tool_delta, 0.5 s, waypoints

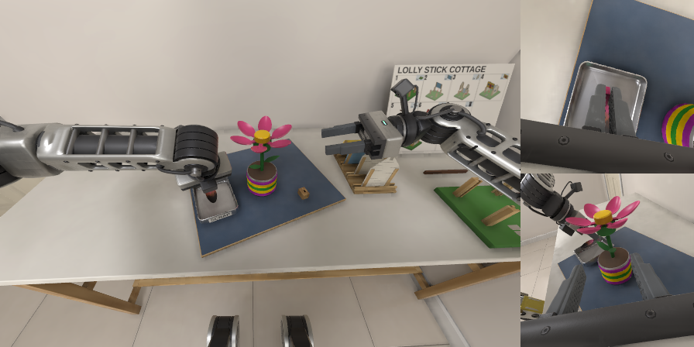R 158 230 334, -96 27 12, 12 0 99, 57. L -143 348 314, -21 87 45, 90 0 43, 7. Base. Head 0 45. Camera 421, 0 71 70, 100 0 0

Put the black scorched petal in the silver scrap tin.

R500500500 L492500514500500500499 B500500500
